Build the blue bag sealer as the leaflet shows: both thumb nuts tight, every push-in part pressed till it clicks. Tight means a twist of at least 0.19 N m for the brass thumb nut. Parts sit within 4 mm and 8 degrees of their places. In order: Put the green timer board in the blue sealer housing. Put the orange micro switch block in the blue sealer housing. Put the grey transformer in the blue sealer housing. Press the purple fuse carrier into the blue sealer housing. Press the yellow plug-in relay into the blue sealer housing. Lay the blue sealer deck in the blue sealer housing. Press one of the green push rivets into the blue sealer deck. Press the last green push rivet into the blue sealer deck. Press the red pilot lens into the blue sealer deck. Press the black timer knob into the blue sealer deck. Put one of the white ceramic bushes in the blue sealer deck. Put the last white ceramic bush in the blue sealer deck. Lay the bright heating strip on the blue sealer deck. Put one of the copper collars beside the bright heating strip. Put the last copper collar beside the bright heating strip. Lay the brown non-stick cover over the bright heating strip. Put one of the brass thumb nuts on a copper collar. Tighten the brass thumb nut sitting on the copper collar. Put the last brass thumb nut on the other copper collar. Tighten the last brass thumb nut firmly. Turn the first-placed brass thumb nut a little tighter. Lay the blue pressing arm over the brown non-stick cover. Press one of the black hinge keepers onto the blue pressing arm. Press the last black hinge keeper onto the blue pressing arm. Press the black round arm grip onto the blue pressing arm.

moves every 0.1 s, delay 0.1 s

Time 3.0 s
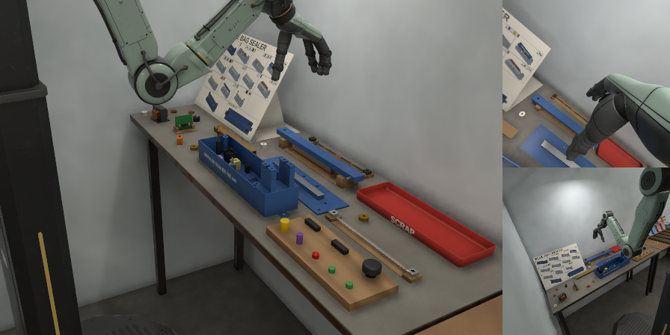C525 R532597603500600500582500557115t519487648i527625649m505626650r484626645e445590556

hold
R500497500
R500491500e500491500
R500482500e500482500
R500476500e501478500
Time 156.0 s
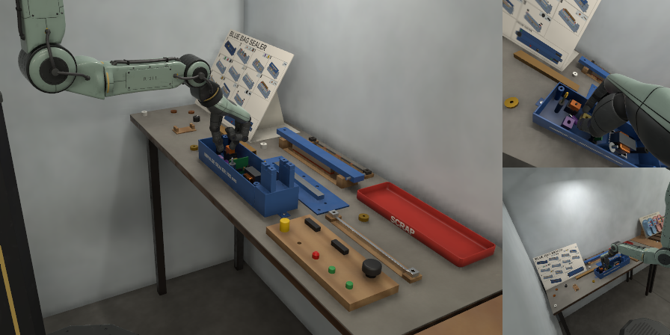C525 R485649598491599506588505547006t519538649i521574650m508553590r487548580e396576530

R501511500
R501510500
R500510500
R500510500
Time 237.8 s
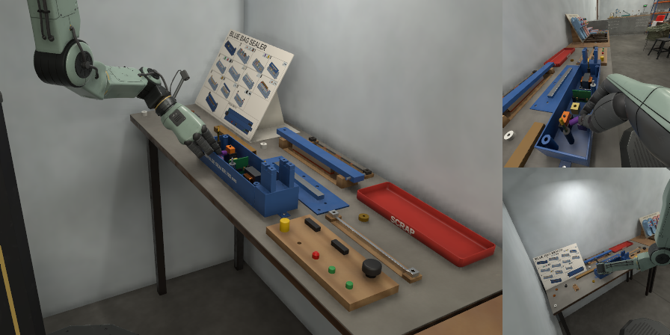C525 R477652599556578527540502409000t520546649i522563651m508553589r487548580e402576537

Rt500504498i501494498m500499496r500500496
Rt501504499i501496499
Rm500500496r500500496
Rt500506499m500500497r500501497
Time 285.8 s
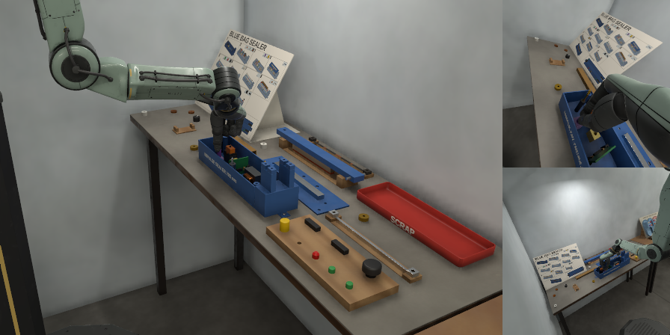C525 R480649600484598510525494597000t519546649i522561650m508553584r487549576e408576536

R499504500t501515495i502486495m500500497r500501497
R499505500r500500497
R499505500r500500497
R499506500m500500496r500501497
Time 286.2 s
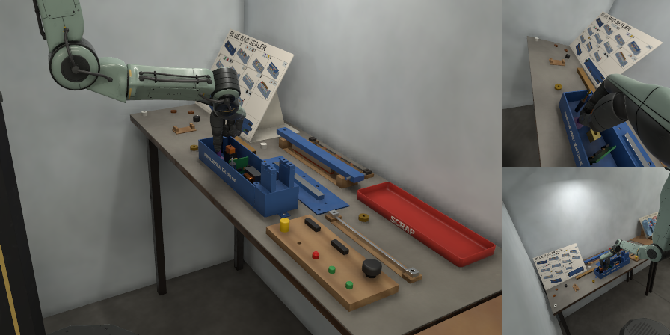C525 R480649600484598510526494597000t519548649i522562650m508553583r486549574e408576536

R499507500r500501497
R499507500m500500496r500501497
R499508500m500501497r500501497
R499509500r500501497
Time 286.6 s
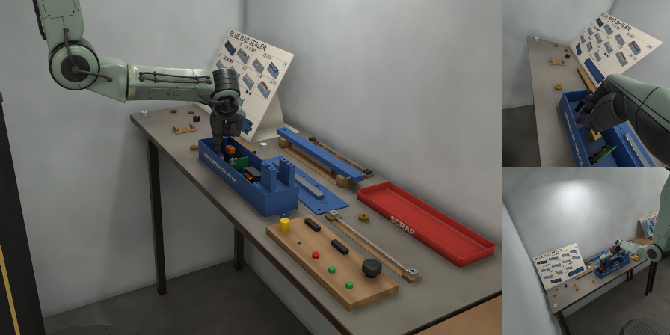C525 R480650600484598510526494596000t519548649i522562650m508553579r486550571e408576536

Rm500501498r500501498
R499509500
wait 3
R499510500
hold
R500511500
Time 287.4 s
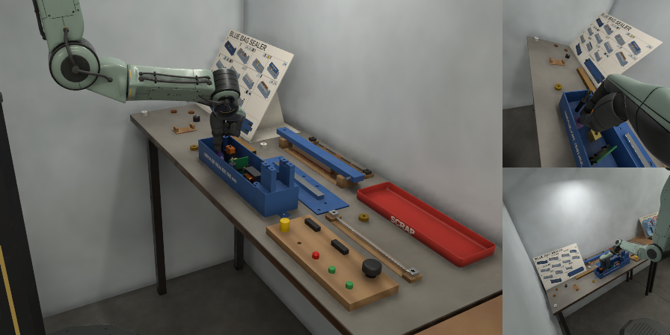C525 R480650601484598511526494596000t519548649i522561650m508554576r486551568e408576536

hold
R499512500
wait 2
R499508500
R500504500
R500501501
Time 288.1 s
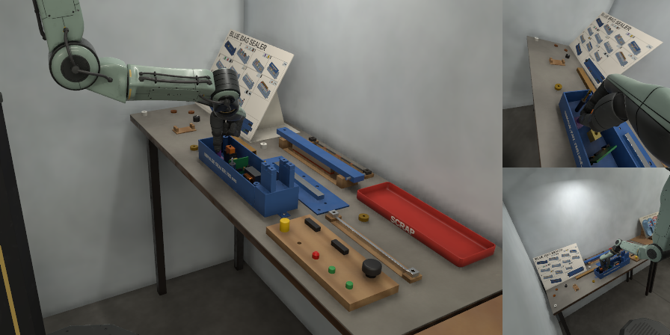C525 R480650600484598510526494597000t519548649i522561650m508554576r486551568e408576536

R500497500
R500495500t501507497i501494497m500499503r500499502
R500494500t501495499i499507500m500499507r500498507
R500496500t501487500i498515500m500499512r500499509
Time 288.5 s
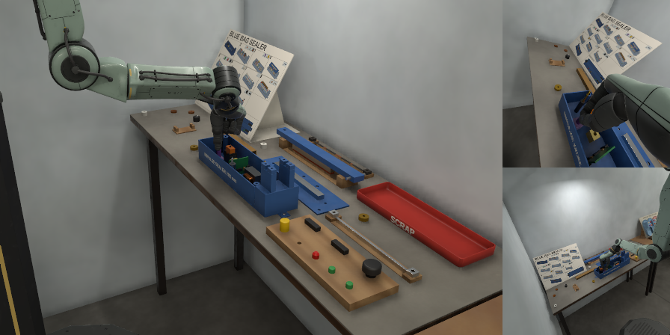C525 R480648601484598510526494597000t519548648i522562650m508553577r486551569e407576535

Rt500487501i498515500m500500511r500500508
Rt500490501m500500507r500499506
hold
hold
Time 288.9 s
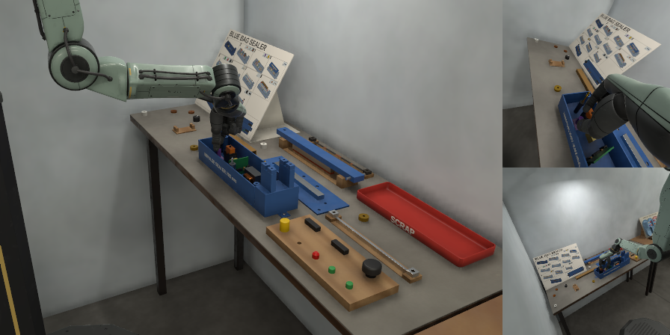C525 R480647601484598510525494597010t519535649i521577650m508553589r487549579e407576535

hold
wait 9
R501504500500496504500t500502500i500499500
R502507501500492508500t500506499i500496499m500500499r500500499
R503506501500493507500t500501500i500499500m500500501r500500501
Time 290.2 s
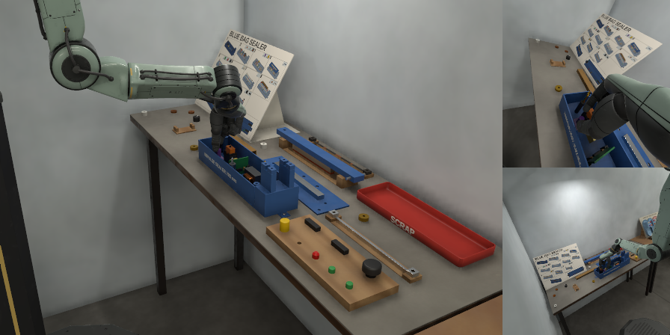C525 R480648600481598509523495597011t520535649i521577650m508553589r487548580e410575536

R502505500500496505500t500503499i500498499m499500500r500500499
R501505500t500498501i500501501m500500501r500500501
R500505500500499501500
R500505500
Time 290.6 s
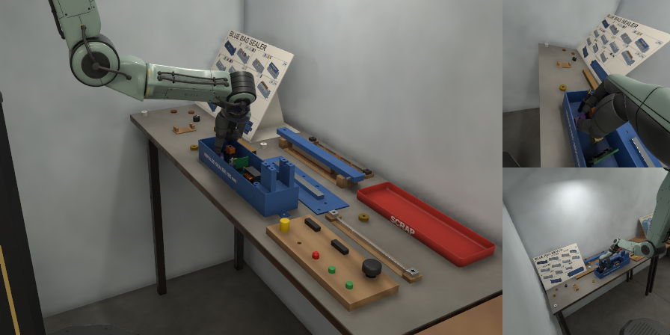C525 R480651601473596508516497599007t520538648i521575649m508552590r487548579e417574539

R500505500t500499500
R500504500
hold
hold
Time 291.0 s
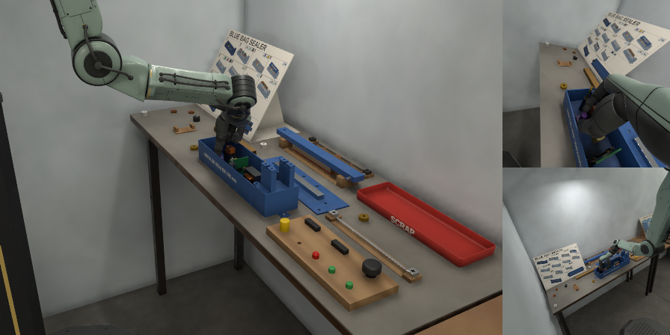C525 R480653601473596508516497599009t519536649i521576650m508552590r487548580e419574539

Rt500503500i500497500
Rt500506500i500494500
hold
Rt500505500i501494500
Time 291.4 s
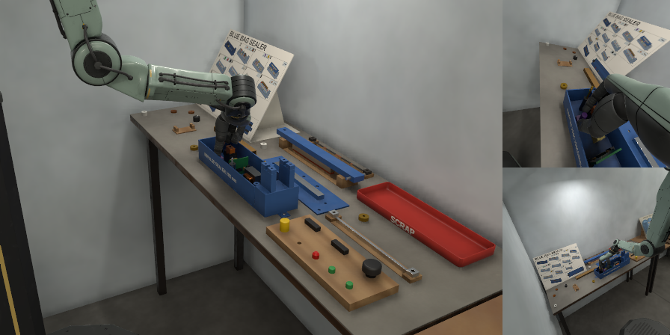C525 R480653601473596508516497599006t520538649i521574651m508553590r487548580e419574539

Rt500501499i500498499
Rt500506498i501493498m500500498r500500498
Rt501512496i502488495m500499496r500500496
Rt502516495i503484494
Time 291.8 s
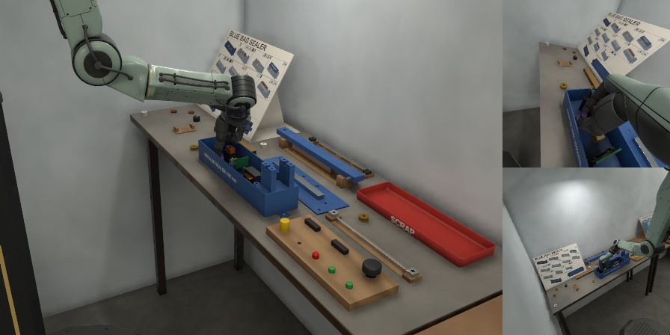C525 R480653601473596508516497599002t520541649i521571650m508553590r487548580e419574539

Rm500500496r500500496
Ri502486495m500500496r500500497
Rm500500496r500500497
Rm500500496r500500497
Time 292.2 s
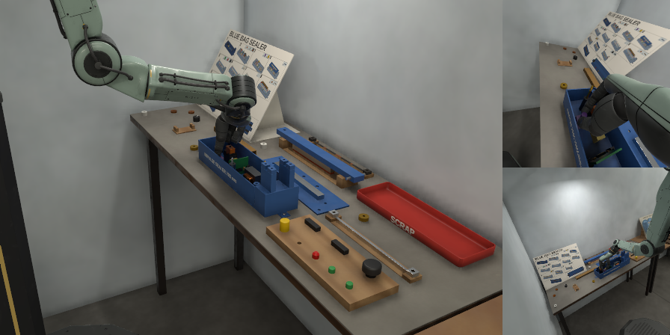C525 R480653601473596508516497599000t520542648i522569650m508552584r487548575e419574539

Rm500500496r500501497
hold
Rm500500496r500501497
hold
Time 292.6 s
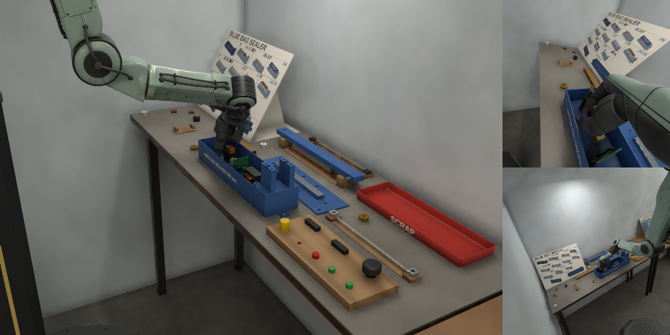C525 R480653601473596508516497599000t520542648i522569650m508552580r487549571e419574539

Rm500501497r500501497
hold
hold
R500498500m500501499r500501499
hold
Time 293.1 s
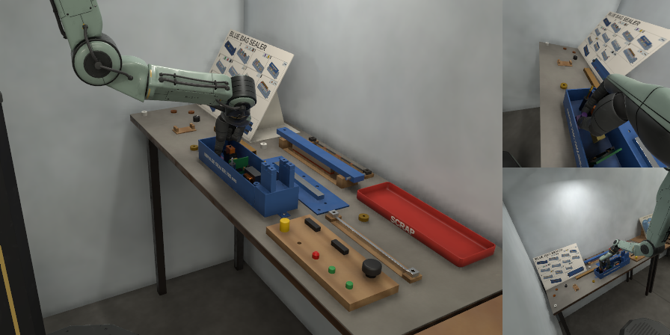C525 R480653601473596508516497599000t520542648i522569650m508554576r486551568e419574539

R500497500
hold
hold
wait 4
R500498500
